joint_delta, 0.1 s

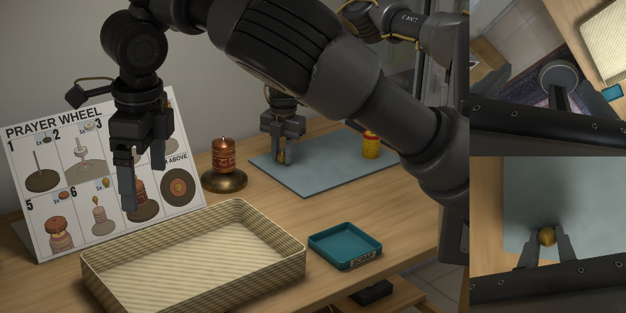R joints 87 54 -126 62 -54 15 -150, 513 -592 27, 0 0 -100, -96 28 0, 26. L joints 135 26 -124 85 -83 40 140, 551 282 434, 0 0 -100, 0 -100 0, 110. Torso joints 756. Base. Camera 188 1190 982, 22 -86 -47, -97 -24 -1

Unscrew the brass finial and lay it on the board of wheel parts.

R500499500498500501500540
